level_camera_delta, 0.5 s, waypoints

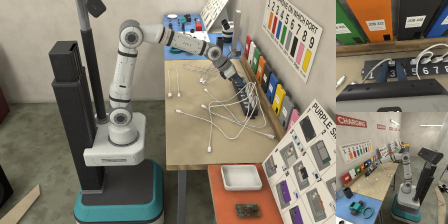R 347 722 1230, 69 72 0, 2 -1 -100, 22. Base. Camera 772, -1 59 81, 100 1 0

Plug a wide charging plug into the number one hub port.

R487486500499500500499 B500500501
